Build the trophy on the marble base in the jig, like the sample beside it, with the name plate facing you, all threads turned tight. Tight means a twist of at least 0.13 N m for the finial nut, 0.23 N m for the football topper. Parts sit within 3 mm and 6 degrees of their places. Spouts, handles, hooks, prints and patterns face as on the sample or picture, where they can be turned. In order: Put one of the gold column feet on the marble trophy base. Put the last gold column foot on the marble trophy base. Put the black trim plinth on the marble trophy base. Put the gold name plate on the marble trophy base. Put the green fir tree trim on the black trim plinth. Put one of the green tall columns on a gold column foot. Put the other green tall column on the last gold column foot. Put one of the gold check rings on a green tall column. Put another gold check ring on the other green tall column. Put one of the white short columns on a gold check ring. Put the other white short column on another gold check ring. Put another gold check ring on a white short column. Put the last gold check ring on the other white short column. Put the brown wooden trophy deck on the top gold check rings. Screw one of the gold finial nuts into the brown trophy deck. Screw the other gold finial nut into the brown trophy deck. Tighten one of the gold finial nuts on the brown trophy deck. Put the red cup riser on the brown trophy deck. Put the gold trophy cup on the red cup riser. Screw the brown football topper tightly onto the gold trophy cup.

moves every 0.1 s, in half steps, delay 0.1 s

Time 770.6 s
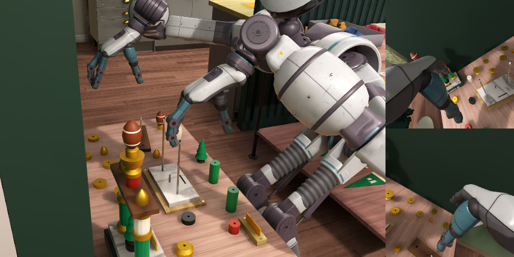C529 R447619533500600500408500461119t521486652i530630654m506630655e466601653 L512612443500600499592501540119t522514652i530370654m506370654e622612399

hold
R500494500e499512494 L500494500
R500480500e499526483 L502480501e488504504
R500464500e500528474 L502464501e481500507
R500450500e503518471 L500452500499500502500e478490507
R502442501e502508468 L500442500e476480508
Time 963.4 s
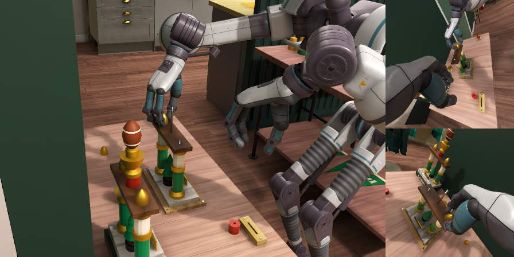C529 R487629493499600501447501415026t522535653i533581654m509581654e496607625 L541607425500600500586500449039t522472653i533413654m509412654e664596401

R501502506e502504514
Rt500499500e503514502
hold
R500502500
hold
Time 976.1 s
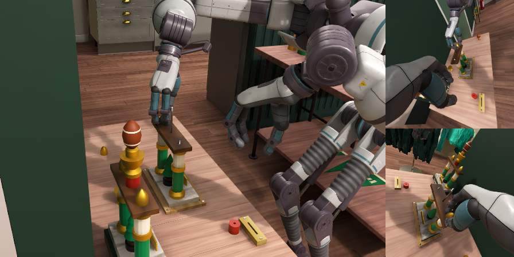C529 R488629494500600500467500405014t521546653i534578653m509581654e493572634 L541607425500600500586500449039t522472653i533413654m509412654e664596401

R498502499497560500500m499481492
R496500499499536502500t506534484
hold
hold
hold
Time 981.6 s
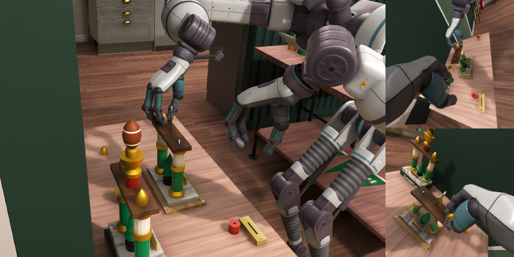C529 R488629493500600500422500437013t522544652i534574654m509580654e492575626 L541607425500600500586500449039t522472653i533413654m509412654e665596401

R500500500500534500500e498494472
R500500500500528500500
hold
hold
R499500502500518500500
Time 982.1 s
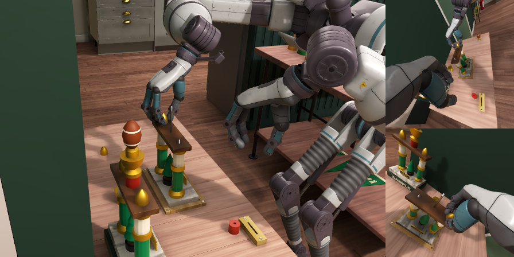C529 R488629493500600500413500451012t520544652i534573654m509580654e492574622 L541607424500600500586500449039t522472653i533413654m509412654e664596401

R500500500500530500500
R500500500502528501500
R499500502502518501500t509532486i497487495m499480492
hold
R498500503500504500500
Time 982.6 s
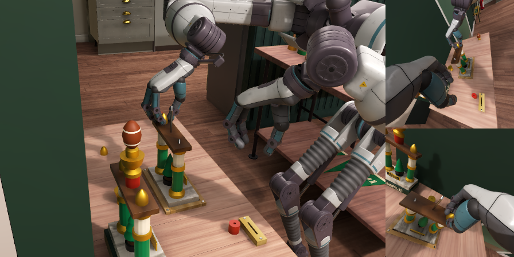C529 R488629493500600500406500466012t517544652i534571653m509581654e492574616 L541607424500600500586500449039t522472653i533413654m509412654e664596401

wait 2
Rt508525491i497491497m499484494
R496498502t503509498i499497499m499494498
Rt500499500i500501500m500500501
R493498503m500501500
R492500501i500501500
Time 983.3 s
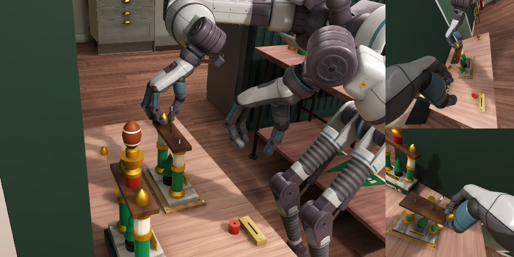C529 R488629493500600500406500467015t517542652i535572654m509582655e492574616 L541607424500600500586500449039t522472653i533413654m509412654e664596401

R493500500500494500500t500501499i500500499m500501499e500494507
R496500499500462500500t500500499i500502500m500503500e501496537
R497500500500432500500t500499499i500504500m500503500
R497502505498444499500t500500499i500503500m500501500
R499502509m500499500
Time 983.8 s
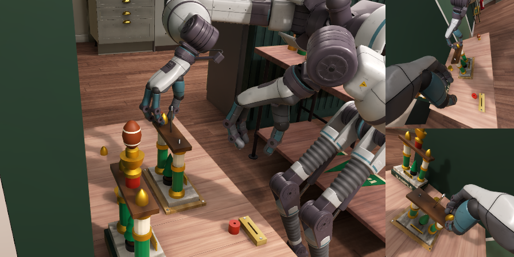C529 R487629493500600501419500441023t518537652i535576653m509585655e492574622 L541607425500600500586500449039t522472653i533413654m509412654e664596401

R501502506t500502499m500498500
Rt500501500
hold
Ri500499500m500499500
Rt504497502i498503501m500498500
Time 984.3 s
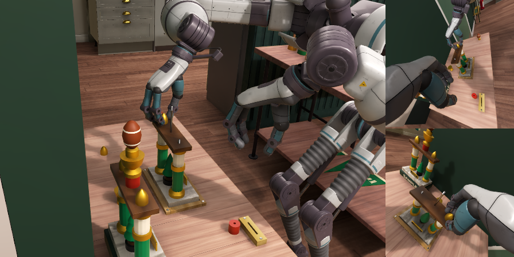C529 R487629494500600500422500437021t518539652i535577653m509583654e492575626 L541607425500600500586500449039t522472653i533413654m509412654e664596401

Rt504500501m500495500
Rt503502501i499503501
Rt501504500m500495500
Rt500504500m499500500
Rt500504500
Rt501505499i500497500m500496499
Rt502519494i499490497m500489496
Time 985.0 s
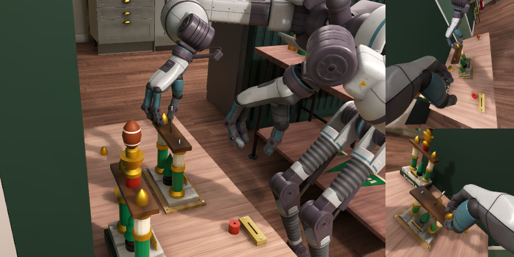C529 R487629494500600500422500437020t521540653i534581655m509579655e492575626 L541607425500600500586500449039t522472653i533413654m509412654e664596401

Rt504532487i498484495m499483493
Rt504535484i497483494m499482492
R498502499499502502500t504535484i497483494m499482492
R500502497499518502500e499492484
R500502497500534500500t504534485
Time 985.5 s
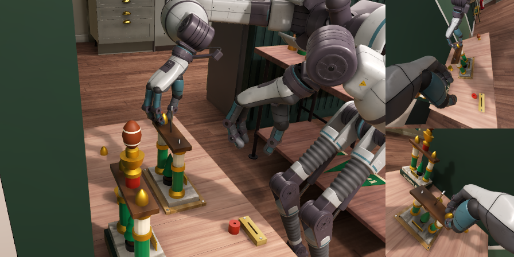C529 R487629494500600500422500438014t521543652i534578654m509577654e492575626 L541607425500600500586500449039t522472653i533413654m509412654e664596401

R500500497500528500500t505534485
hold
hold
hold
R498502499502520501500
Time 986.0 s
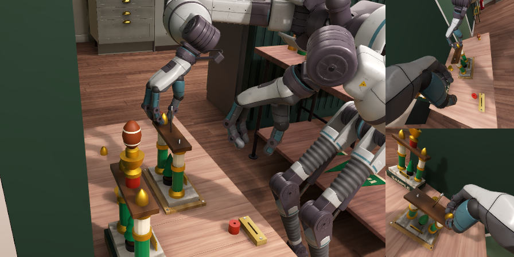C529 R488629494500600500413500451014t519543652i534576654m509577654e492574622 L541607425500600500586500449039t522472653i533413654m509412654e664596401

R500502497500538500500t508535485
R500500497500532500500
hold
R499500502t511534485i497486495m499480491
hold
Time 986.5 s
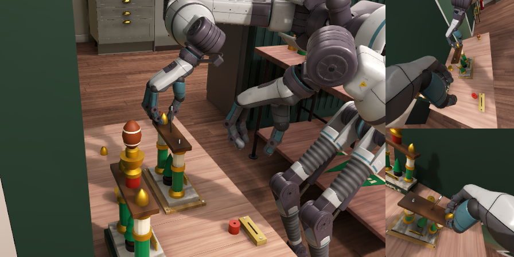C529 R488629493500600500406500467013t517543652i534575654m509578654e492574617 L541607424500600500586500449039t522472653i533413654m509412654e664596401

R499500502500502500500
R500502500500512500500
R500502500500522500500t512534485e500494478
R500500500500518500500
hold
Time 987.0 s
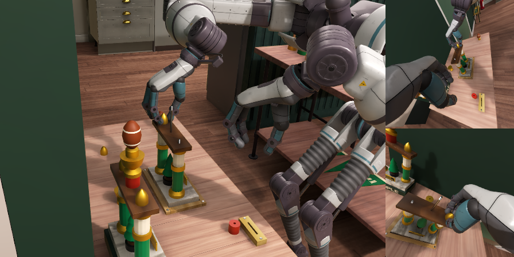C529 R488629493500600500404500474013t518544652i534576654m509578655e492574615 L541607425500600500586500449039t522472653i533413654m509412654e664596401

hold
hold
R498502499500540500500
R498502499500570500500e504492425
R500502497500558500500e505480437
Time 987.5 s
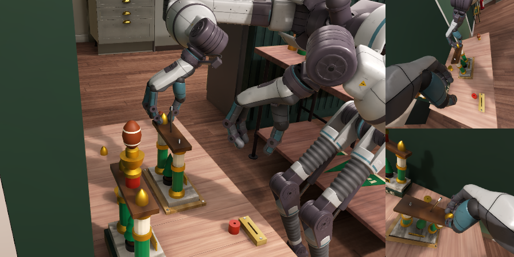C529 R488629493500600500401500485013t521543652i534576654m509577655e492574611 L541607425500600500586500449039t522472653i533413654m509412654e665596401

hold
R499500502
hold
hold
R500502500500516500500e503486482
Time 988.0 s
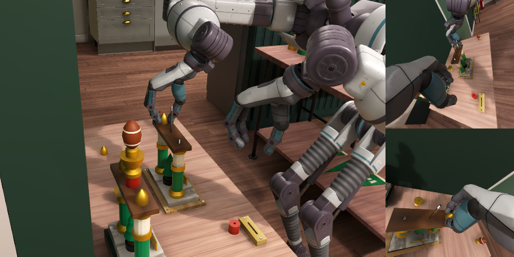C529 R488629493500600500400500510013t521543652i534576654m509578655e492571603 L541607425500600500586500449039t522472653i533413654m509412654e664596401

R500502500500534500500e506466463
R500502497500546500500e511446449
R498502499501548498500e513448450
R500502500501534498500t511534485m499479490e510466465
R499502502
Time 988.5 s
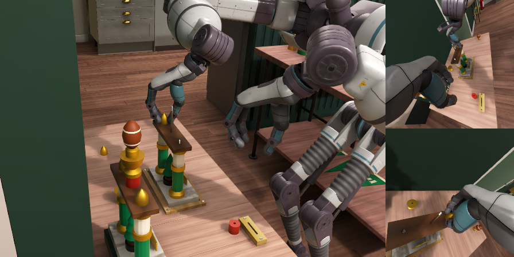C529 R488629492500600500407500536013t520543652i534575654m509579655e494562595 L541607425500600500586500449039t522472653i533413654m509412654e664596401

R500502503500504500500
hold
hold
R500500503t503518494i498494498m499488496e500492503
Rt499500500i500499500m500499500e502482501
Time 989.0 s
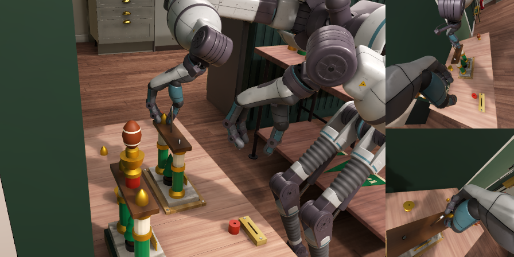C529 R488629492500600500409500541012t524544652i534574654m509579655e495561593 L541607425500600500586500449039t522472653i533413654m509412654e664596401

R500498503t500499500i500501500m500501500e505474496
R498498503e505474496
R496500502t500500499i500501500m500501500e504474501
R497500500500494500500m500501500e506468502
R497500500500460500500t500499500i500504500m500504500e502460536
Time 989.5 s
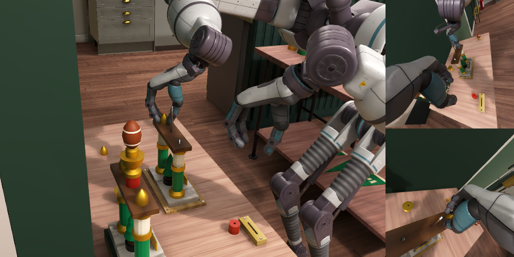C529 R487629493500600500409500542018t524540653i534576654m509580655e496555593 L541607425500600500586500449039t522472653i533413654m509412654e665596401

R497502500500420500500t500499500m500503500
R498500503498398499500i500502500m500502500
R499500504498394499500t499499499i500499500m500499500
R500500503498394499500e491524618
R502500501497400500500t498501499e497522603
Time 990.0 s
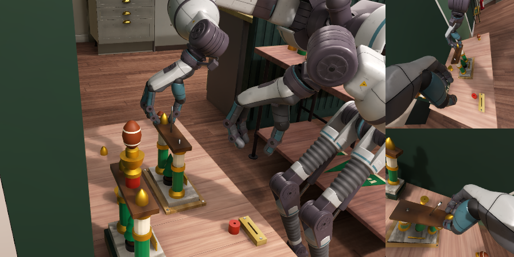C529 R487629493500600501402500480024t525537653i534579654m509583655e494551610 L541607425500600500586500449039t522472653i533413654m509412654e665596401

R504500505496434499500
R504502508496472499500
Rt499502500
R503502502t500500501
hold
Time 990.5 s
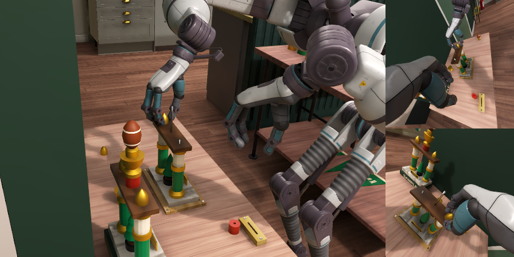C529 R488629494499600500422499437022t523538652i534578654m509582655e494554624 L541607425500600500586500449039t522472653i533413654m509412654e664596401

hold
Rt498499501i499502501m500498500
Rt498503501m500494500
Rt499504500
Rt500506500m500499500
Rt500507499m500500499
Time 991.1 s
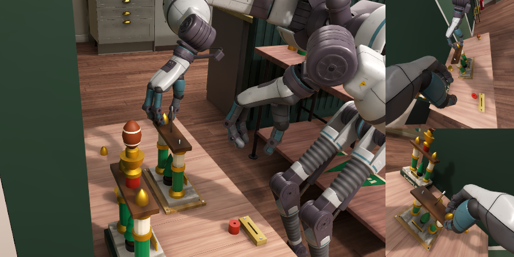C529 R488629494499600499422499437021t521539654i533580655m509580655e494554625 L541607425500600500586500449039t522472653i533413654m509412654e664596401

hold
Rt500507499
hold
Rt501514496i499492498m499492498
Rt503527489i498485495m499486494
R497504498500502500500t505538483i498480493m499480491
R498504499500518500500t505536483
R498502499500534503500e499492470
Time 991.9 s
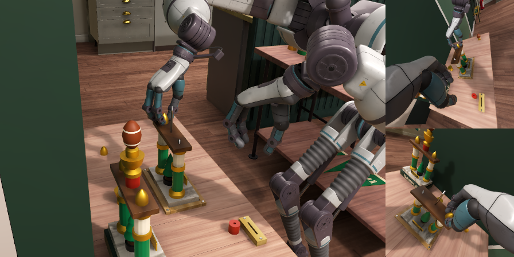C529 R488629494501600500421500438014t521545653i534578654m509579654e494554625 L541607425500600500586500449039t522472653i533413654m509412654e664596401

R500502497500528503500
hold
R498502499500504500500
hold
hold
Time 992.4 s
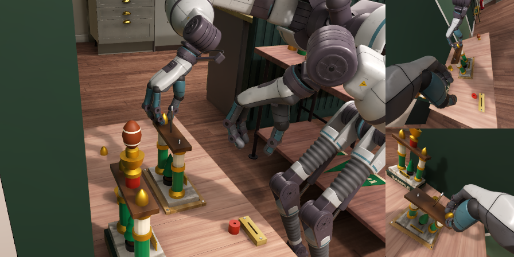C529 R488629494500600500413500451013t519545652i535577654m509580654e494554620 L541607425500600500586500449039t522472653i533413654m509412654e664596401

R498502499500520500500
R501502498500536500500t509535484i496483494e501490464
R501502498502530501500
hold
hold
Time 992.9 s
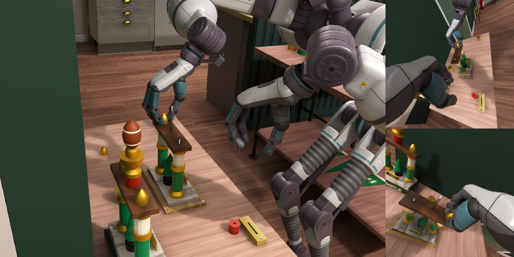C529 R489629493500600500406500467013t516545652i535576654m510580654e494552616 L541607424500600500586500449039t522472653i533413654m509412654e665596401

Rt513535484m498480491
R499502502500504500500
R499502502500514500500
R500502500500522500500
R498502499500518500500t514535484i496483494
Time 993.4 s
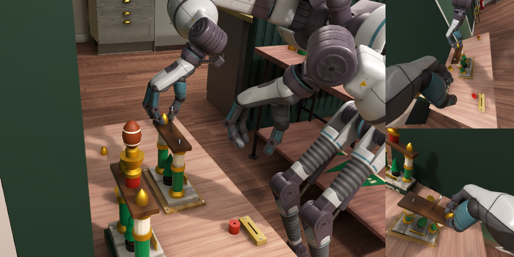C529 R489629493500600500404500472012t516546652i535576654m508580654e494552614 L541607425500600500586500449039t522472653i533413654m509412654e665596401

hold
hold
R499500502t513527489i496487495m500485494
Rt504509498i498496499m500495499
R497498500t500499500i500501500m500501500
hold
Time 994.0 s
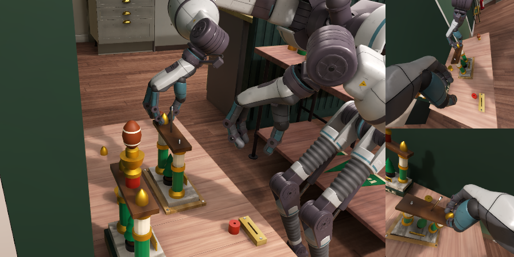C529 R489629493500600500403500477013t516545652i535576654m508580654e494552612 L541607425500600500586500449039t522472653i533413654m509412654e665596401

Rt500500499
Ri500500499m500501500
R500498500t500499500i500502500m500503500
R500494500t502492500i499507500m500507500
R500476500500498500500t505484500i498512500m500510500
R500458500500496500500t505486501i498510500m501508500e506472509
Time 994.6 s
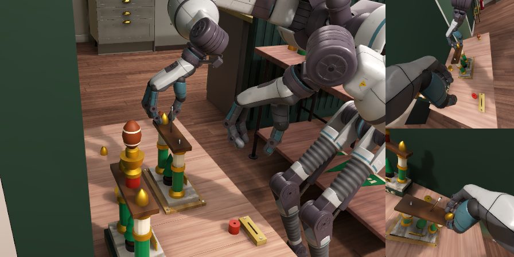C529 R488629494500600500403500477022t516541652i536581654m508584654e494552612 L541607425500600500586500449039t522472653i533413654m509412654e664596401

R499444502500492500500t503492501i499504500m501504500
R492448504500490500500t502498501i500499501m501500500
R476478513500488500500m500498500
R460512523500488500500i500499500m500497500
R443544533500486500500m500497500
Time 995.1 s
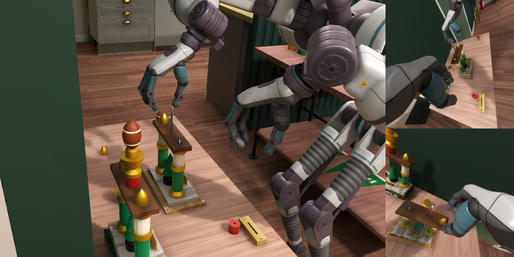C529 R487618494499600500404499471042t521527653i534589655m509591654e495547616 L541607425500600500586500449039t522472653i533413654m509412654e665596401

R434562539498486499500e495538555
R429572543498484499500e497540557
R427570542500484500500
R426572543500484500500
R429572543500484500500
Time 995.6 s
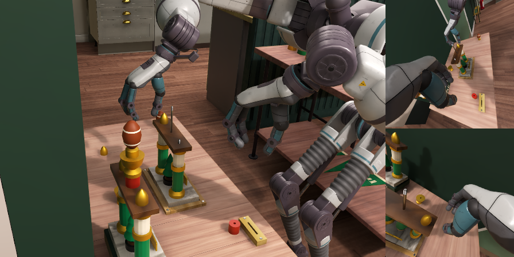C529 R470633504500600500409500458040t521528653i534588654m509588654e494557630 L541607425500600500586500449039t522472653i533413654m509412654e664596401

R427572544497484500500e502542546
R426572543497486500500e504534539
R426570543499486502500 Le500498500
R428566540499484502500
R434576542500484500500e503538524
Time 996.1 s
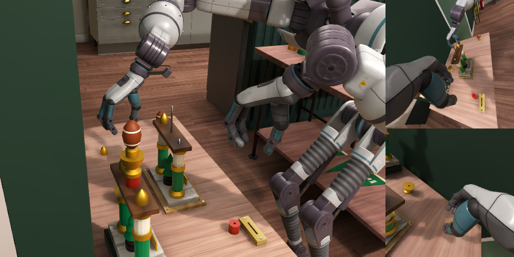C529 R451650515500600500416500446040t521528653i534588654m509588654e495567640 L541606424500600499586500449039t522472653i533413654m509412654e665595401

R436558536497486500500
R452546527498490499500
R468536521500494500500
R481516509
hold
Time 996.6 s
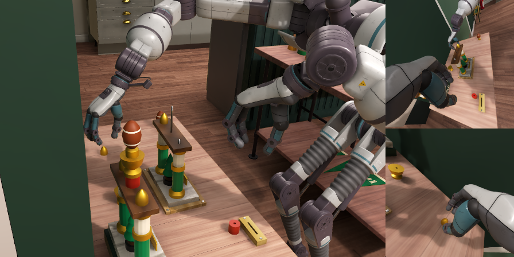C529 R437665523500600500422500437040t521528653i534588654m509588654e495574643 L541607425500600500586500449039t522472653i533413654m509412654e665596401

hold
R500500500
hold
hold
R500516500
R502532501
